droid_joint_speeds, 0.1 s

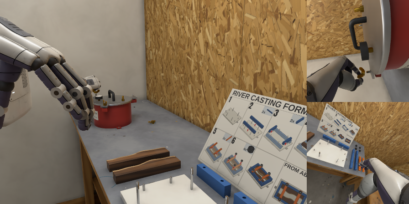R joints -37 71 81 123 89 -98 14, 344 -480 347, 0 0 -100, 100 0 0, 96, tips 15 -12 123, 21 106 124, 4 106 125, -13 107 122, -28 104 102. L joints 67 111 -108 136 -13 -88 61, 281 624 177, -15 88 -44, -92 -29 -25, 2, tips 15 -35 124, 16 -58 126, 6 -45 63, -10 -43 56, -22 -42 51. Torso joints 696. Camera 457 -822 450, 11 96 -24, 99 -12 -2

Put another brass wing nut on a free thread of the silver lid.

[0.00, 0.00, 0.00, 0.00, 0.00, 0.00, 0.00, 0.00, 0.000, 0.000, 0.000, 0.000, 0.000, 0.000, 0.000, 0.000, 0.000, 0.000, 0.000, 0.000, 0.000, 0.000, 0.000, -0.01, -0.02, -0.09, -0.02, -0.15, -0.04, 0.20, 1.00, 0.000, 0.000, 0.000, 0.000, 0.000, 0.000, 0.000, 0.000, 0.000, 0.000, 0.000, 0.000, 0.000, 0.000, 0.000, 0.000]
